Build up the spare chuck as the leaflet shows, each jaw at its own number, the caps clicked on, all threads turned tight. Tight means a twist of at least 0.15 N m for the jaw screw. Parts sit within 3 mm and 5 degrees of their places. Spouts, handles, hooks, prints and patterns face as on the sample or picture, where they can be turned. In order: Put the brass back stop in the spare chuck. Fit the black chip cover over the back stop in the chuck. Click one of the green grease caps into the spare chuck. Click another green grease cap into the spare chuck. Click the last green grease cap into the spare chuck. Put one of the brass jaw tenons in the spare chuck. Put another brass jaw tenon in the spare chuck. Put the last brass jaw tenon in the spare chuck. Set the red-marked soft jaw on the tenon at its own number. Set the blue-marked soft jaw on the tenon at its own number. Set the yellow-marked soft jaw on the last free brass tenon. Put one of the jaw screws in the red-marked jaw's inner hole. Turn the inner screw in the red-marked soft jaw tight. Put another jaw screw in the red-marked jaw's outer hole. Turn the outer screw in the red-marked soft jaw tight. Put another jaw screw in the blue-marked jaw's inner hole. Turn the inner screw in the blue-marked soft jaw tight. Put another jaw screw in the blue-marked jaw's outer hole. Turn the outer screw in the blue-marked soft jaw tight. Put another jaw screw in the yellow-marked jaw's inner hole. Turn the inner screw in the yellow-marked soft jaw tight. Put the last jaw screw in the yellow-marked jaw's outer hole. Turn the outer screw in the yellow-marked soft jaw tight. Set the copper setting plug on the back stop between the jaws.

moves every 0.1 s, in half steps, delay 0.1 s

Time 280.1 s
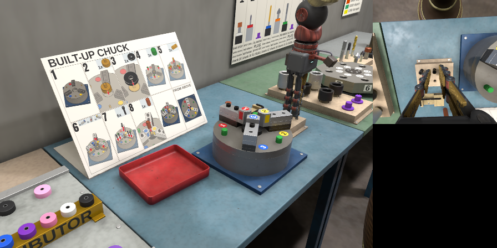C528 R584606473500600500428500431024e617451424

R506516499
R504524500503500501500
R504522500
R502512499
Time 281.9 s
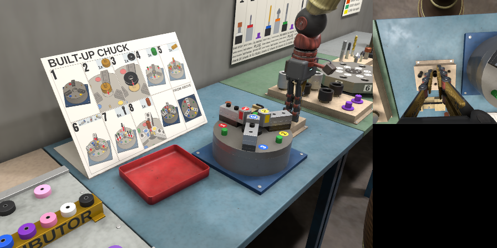C528 R585612474500600500428500431011e615454427

hold
R504496498
R504492498
R502480499
R502466499
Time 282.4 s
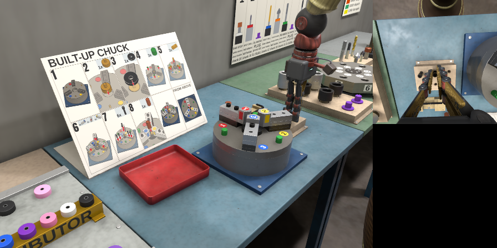C528 R585611474500600500428500431011e616453426

R501446497500498500500
R499430494500496500500
R487414482500488500500
R475408467500482500500
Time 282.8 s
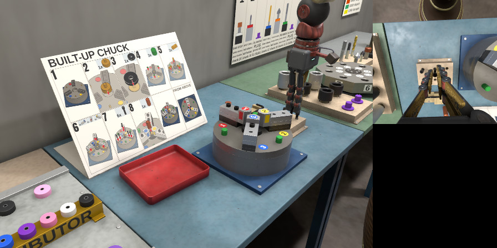C528 R585602473500600501428501430011e619448421

R460408448498476501500
R449416431497472499500
R439430419497468499500
R434442414498466501500
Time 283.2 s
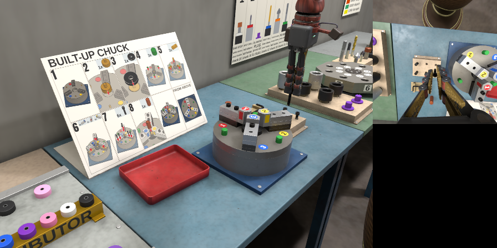C528 R577584464500600501440501420011e623439407

R430452410498464501500
R428462406498462501500
R427472404498464501500
R426480402496466502500
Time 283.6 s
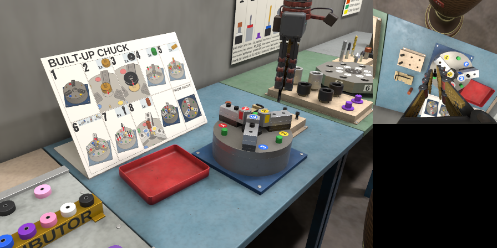C528 R563575446501600502461502408011e623435396

R427490404496468502500
R430498410498470501500
R439512420498476501500
R450520433498482501500
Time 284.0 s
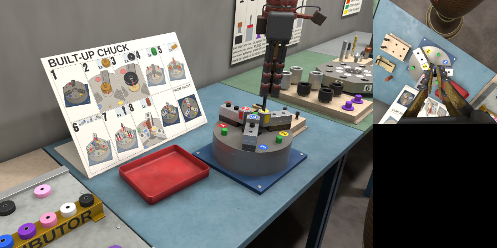C528 R548572427501600502483502402011e619435390

R469528455496488502500
R483528475
R496520491499496503500
R501510497
